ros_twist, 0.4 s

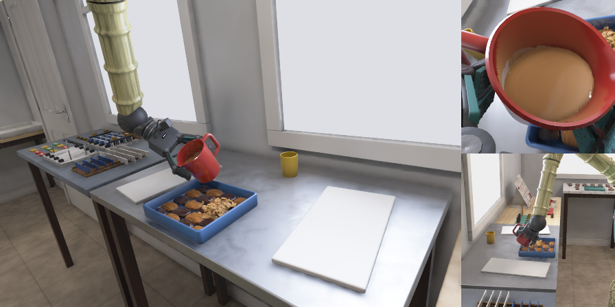R 685 -68 108, 36 -71 -61, -85 2 -53, 87. Base. Camera 193 -710 391, 67 68 -32, 68 -73 -12

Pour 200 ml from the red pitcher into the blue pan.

twist: {linear: {x: 0.000, y: 0.000, z: 0.000}, angular: {x: 0.00, y: 0.00, z: 0.00}}
gripper: {position: 0.077}
cmd_vel: {linear: {x: 0.000, y: 0.000}, angular: {z: 0.000}}
